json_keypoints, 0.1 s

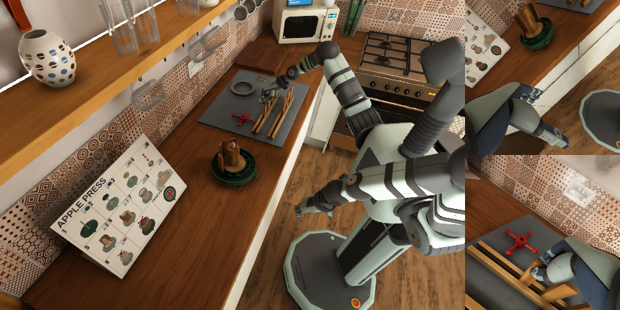R 350 -622 111, 19 28 -94, 87 -50 3, 2, tips 13 28 105, 14 48 106, 5 37 62, -8 34 55. L 304 54 161, -40 5 -92, -80 47 37, 81, tips 13 10 103, 18 -89 104, 3 -89 105, -11 -90 102. Base. Camera 609 457 941, -5 -66 -75, -100 9 -1
{"right": {"points": [327.2, -655.0, 224.6, 340.4, -616.6, 111.2, 359.1, -627.3, 111.8], "thumb": [12.9, 28.2, 104.7], "index": [13.5, 47.9, 105.8], "middle": [5.5, 36.9, 62.0], "ring": [-7.9, 34.0, 55.3]}, "left": {"points": [351.1, 47.4, 270.8, 263.4, 77.4, 179.5, 343.9, 30.2, 142.0], "thumb": [12.6, 10.3, 103.3], "index": [17.8, -89.0, 104.3], "middle": [3.4, -89.5, 105.3], "ring": [-10.6, -90.1, 102.1]}, "base": [0.0, 0.0, 0.000]}

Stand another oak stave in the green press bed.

{"right": {"points": [327.1, -654.9, 224.2, 340.9, -616.8, 110.8, 358.3, -626.7, 111.4], "thumb": [12.9, 36.4, 101.9], "index": [14.7, 39.3, 102.1], "middle": [5.5, 36.9, 59.0], "ring": [-7.9, 34.0, 52.4]}, "left": {"points": [351.0, 47.6, 270.8, 263.3, 77.6, 179.4, 343.9, 30.4, 142.0]}, "base": [-0.1, -0.1, 0.000]}
